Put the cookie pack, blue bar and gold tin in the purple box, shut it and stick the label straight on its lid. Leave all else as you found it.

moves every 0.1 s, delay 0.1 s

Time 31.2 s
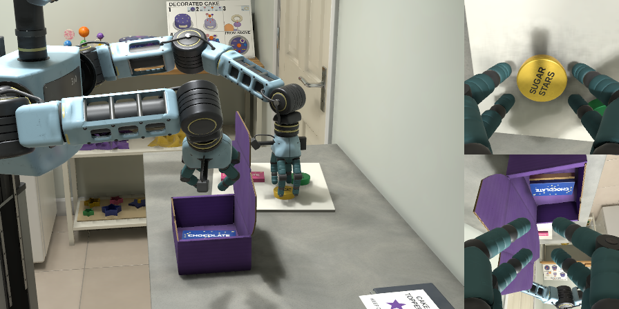C520 R492613534506577564400503506020t519482631i519518631m481518631r481482631e412577494 L533660637500600500485500599056t519536631i519464631m481464631r481536631e472584679

Lt500495500i500505500m500505500r500495500
Lt500495500i500505500m500505500r500495500
L498500501t500495500i500505500m500505500r500495500
Lt500494500i500505500m500506500r500494500
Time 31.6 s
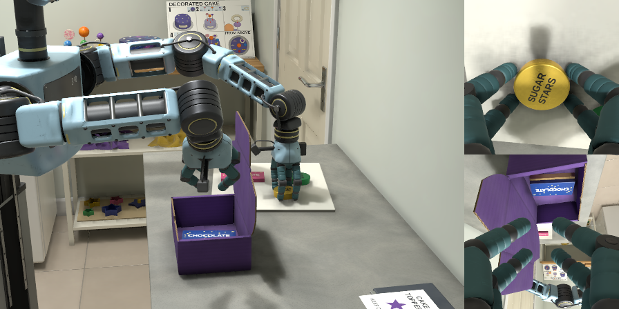C520 R492613534506577564400503506020t519482631i519518631m481518631r481482631e412577494 L533663637500600500485500599046t519531631i519469631m481469631r481531631e473585679

Lt500499500i500501500m500506500r500494500
Lt500499499i500501499m500501499r500499499
Lt500495498i500507498m500507498r500494498
Lt500492498i500511497m500510497r500491497
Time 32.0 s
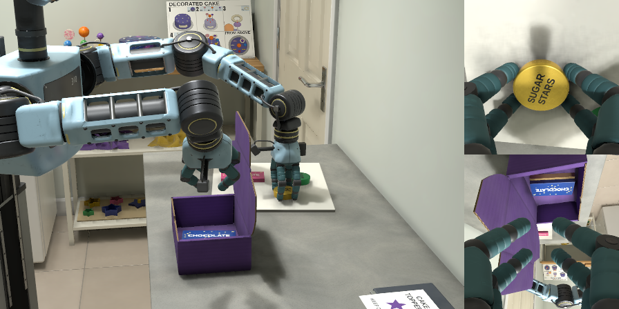C520 R492613534506577564400503506020t519482631i519518631m481518631r481482631e412577494 L533663637500600500485500599043t519529631i519470632m481471632r481528632e473585679

Li500512498m500511498r500490498
Lt500493499m500511498r500490498
hold
hold
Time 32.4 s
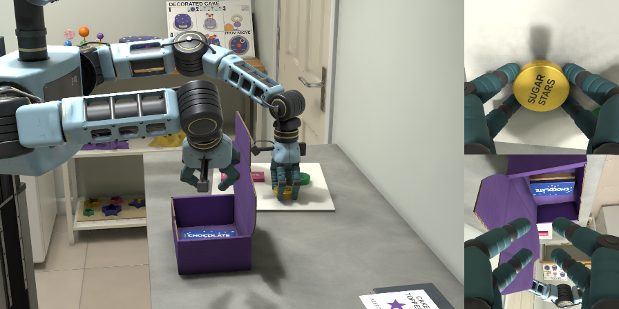C520 R492613534506577564400503506020t519482631i519518631m481518631r481482631e412577494 L533663637500600500485500599040t519528631i519472631m481472631r481527631e473585679

L497486501
L492475502
L471469504500502500500e491470523
L447473505500503500500
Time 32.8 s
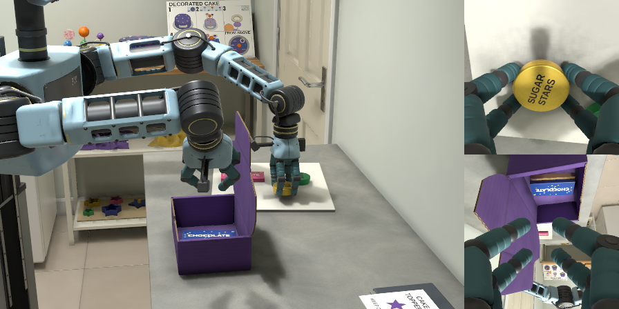C520 R492613534506577564400503506020t519482631i519518631m481518631r481482631e412577494 L532659637500600500485500599040t519528631i519472631m481472631r481527631e472583680

L427479503500504500500
L417484498500504501500
L414486491500504501500
L416486483500504501500
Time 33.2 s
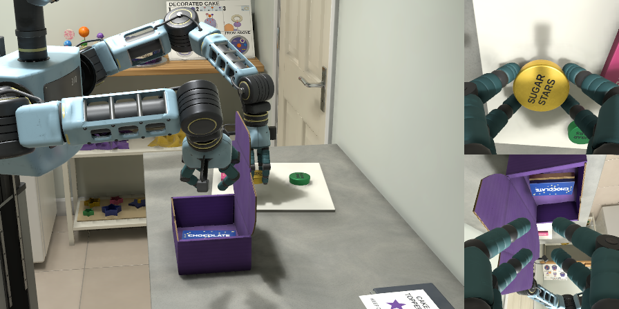C520 R492613534506577564400503506020t519482631i519518631m481518631r481482631e412577494 L512652637501600500489500599040t519528631i519472631m481472631r481527631e467572692

L424484469500504502500
L434481456500504502500
L450481441e504481458
L465483429500503501500e504479438
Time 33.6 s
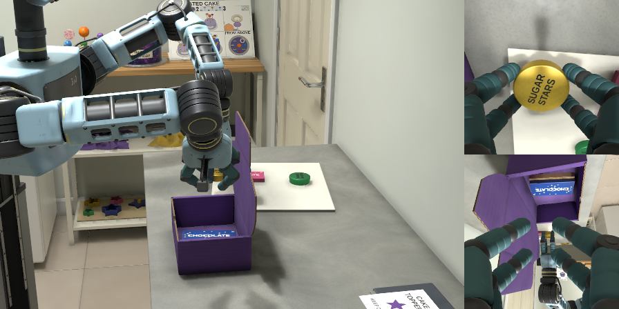C520 R492613534506577564400503506020t519482631i519518631m481518631r481482631e412577495 L490647627501600500493500600040t519528631i519472631m481472631r481527631e463565694

L479486421500503501500e504486426
L489489416499503501500e503497422
L496492414499503500500e502509422
L501494413
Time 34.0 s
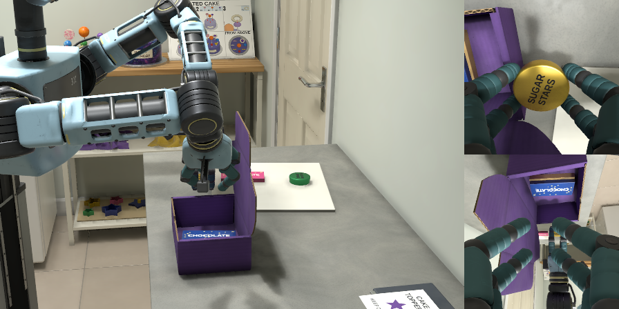C520 R492613533506577564400503506020t519482631i519518631m481518631r481482631e412577495 L484643603500600501496499600040t519528631i519472631m481472631r481527631e465560674

L505497413499502500500
L506498418498502500500
L504499439
hold
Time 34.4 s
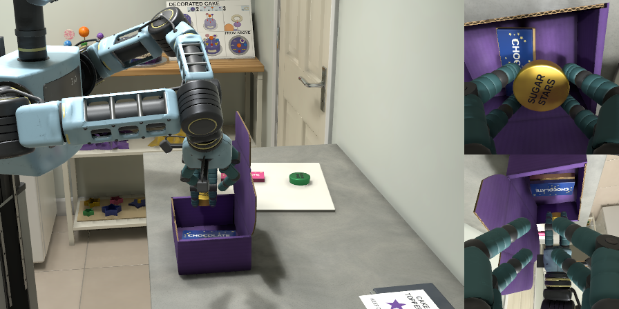C520 R492613534506577564400503506020t519482631i519518631m481518631r481482631e412577495 L486642577500600501498499600040t519528631i519472631m481472631r481527631e464566650

L499499485
hold
hold
hold
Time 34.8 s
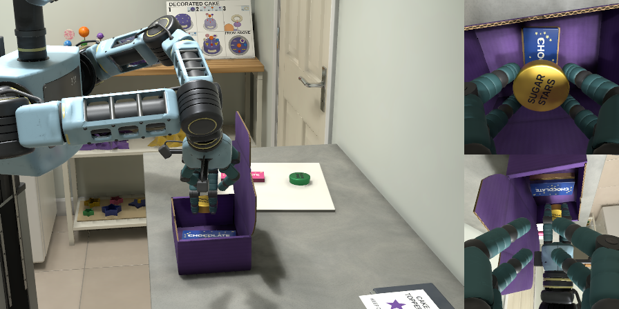C520 R492613534506577564400503506020t519482631i519518631m481518631r481482631e412577495 L486642571500600500499500600040t519528631i519472631m481472631r481527631e462570642

L503512501
L507523502
L507535503
L504539503
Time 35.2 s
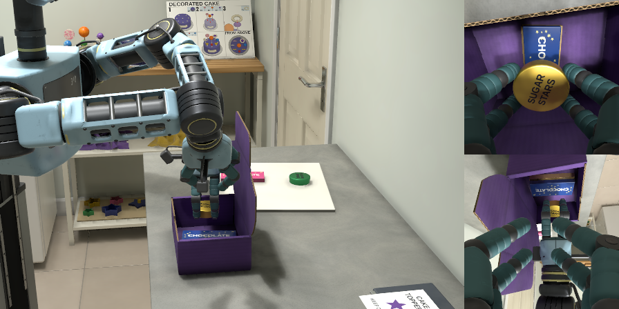C520 R492613533506577564400503506020t519482631i519518631m481518631r481482631e412577495 L488646570500600500499500600040t519528631i519472631m481472631r481527631e462572641

L501534502
L499524501t500495499i500508498m500508498r500493499
L499514501500500500500t500498500i500503500m500503500r500498500
L499507501t500501500i500499500m500499500r500501500
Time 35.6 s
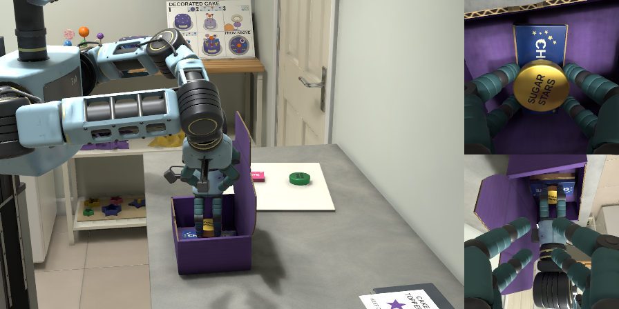C520 R492613534506577564400503506020t519482631i519518631m481518631r481482631e412577495 L488656571500600500499500600040t519528631i519472631m481472631r481528631e463577640

Lt500503500i500497500m500497500r500503500
Lt500505500i500495500m500495500r500505500
Lt500506500i500495500m500495500r500506500
Lt500504500r500504500
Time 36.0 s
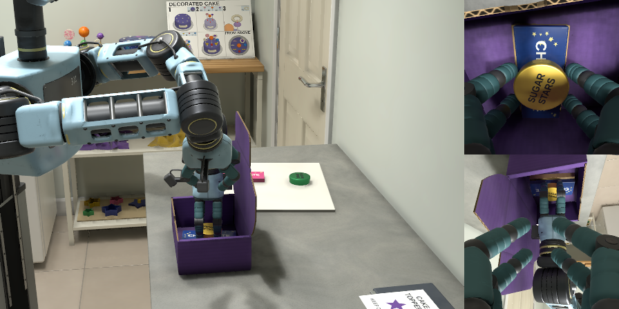C520 R492613534506577564400503506020t519482631i519518631m481518631r481482631e412577495 L488657571500600500499500600047t519532631i519468631m481468631r481531631e464578640

Li500498500m500498500
hold
R499497504499500500500 L499496502
R500483520493501498500 L499480503
R501467538486502497500 L498461506499501499500t500494500i500506500m500506500r500494500
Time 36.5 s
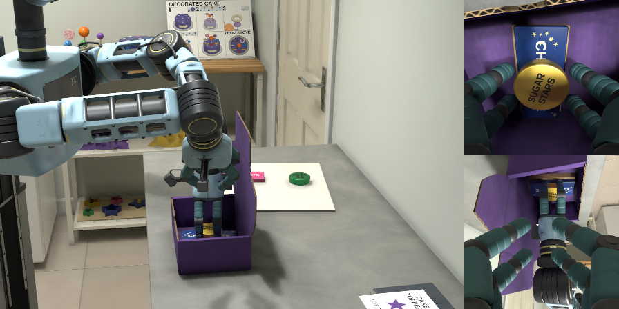C520 R492612534506577564400503506020t519482631i519518631m481518631r481482631e412577495 L488657571500600500499500600053t519534631i519466631m481466631r481534631e464578640

R503454553480503495500 L496450517497508497500t500488500i500512500m500512500r500488500
R505449561478503495500 L493448532494517494500t500488500i500512500m500512500r500488500
R511451565477503495500e526454538 L490452548491526491500t500488500i500512500m500512500r500488500
R518456566477503495500e532452550 L488457559489532489500t500497500i500506499m500506499r500495499
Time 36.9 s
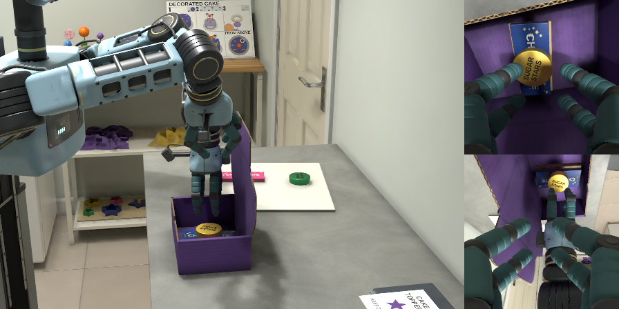C520 R494600548511588547401508508020t519482631i519518631m481518631r481482631e415568499 L488643576504600496509504600032t519523631i519475631m481476631r481524631e464569647

R528464566477503494500 L487460566488536488500t500496500i500505500m500505500r500496500
R535471566477503494500 L488462569488538488500t500497499i500505499m500505499r500496499
R541479565477503494500 L493463570488538487500t500494498i500509497m500509497r500491497
R545484564477503494500 L501464570487539487500t500498499i500503499m500503499r500498499
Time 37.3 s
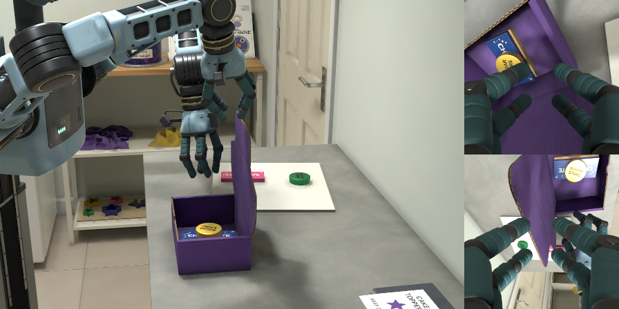C520 R502589568517596524402516508020t519482631i519518631m481518631r481482631e425554516 L485631595513597480545512588020t519518631i519482631m481482631r481518631e463558675

R542488558479503494500 L513467568487539487500t500501501i500499501m500498501r500501501
R536491549482503495500 L524471567487539487500
R524494533488502496500 L537476562488538486500i500497501
R512497517 L547481556488538486500
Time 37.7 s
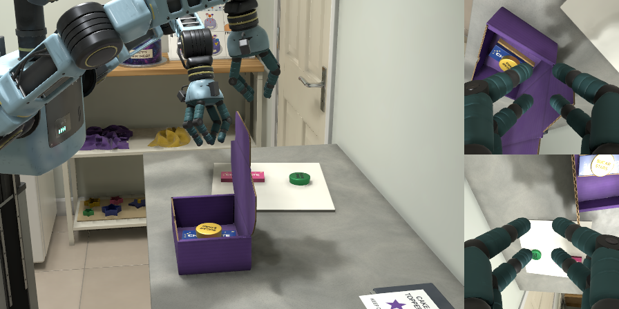C520 R515585585522598502403522506020t519482631i519518631m481518631r481482631e438550544 L489620615514591461578515560019t519518631i519483631m481483631r481517631e457563706

R504499505 L555484550488538486500
L560487545487538486500
L563489543487538486500
L561490541487536486500e515518490
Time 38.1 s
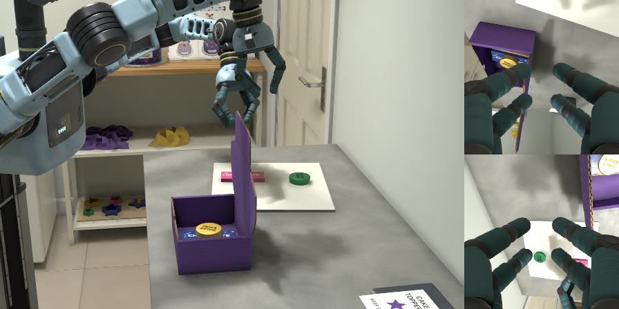C520 R517584588524597498403524506020t519482631i519518631m481518631r481482631e440552552 L506615631506583445597508523020t519518631i519482631m481482631r481518631e452575719

L545493530490526489500e514510488
hold
L509498506
hold
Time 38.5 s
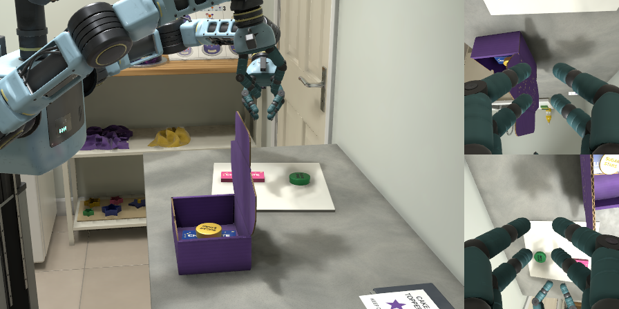C520 R518585588524597498403524506020t519482631i519518631m481518631r481482631e440551552 L519613640498576436600499495020t519518631i519482631m481482631r481518631e455580716

L499498499500501499500
L499499499
hold
hold
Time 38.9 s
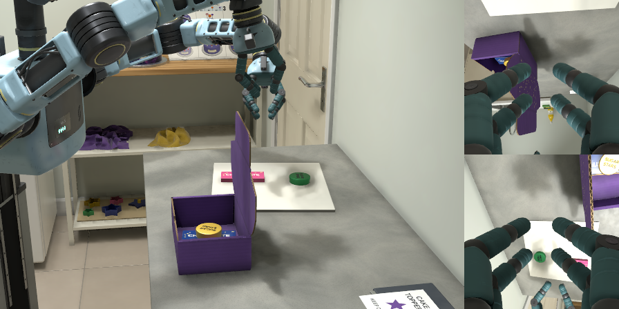C520 R517584588524597498403524506020t519482631i519518631m481518631r481482631e440551552 L519613640498576435600498494020t519518631i519482631m481482631r481518631e456580716

hold
hold
R498499498 L498499498
R497499497 L499499497
hold
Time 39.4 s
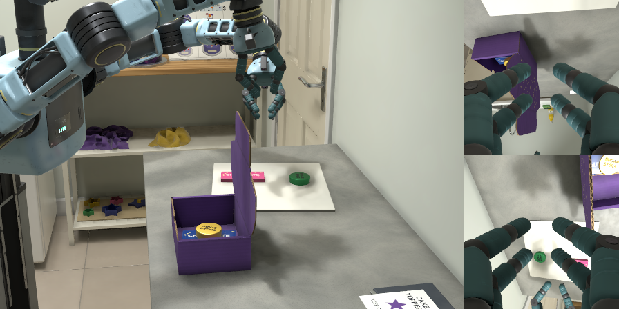C520 R517584588524597498403524506020t519482631i519518631m481518631r481482631e440551552 L519613640498576435600498494020t519518631i519482631m481482631r481518631e456580716

hold
L498499498
hold
hold
hold
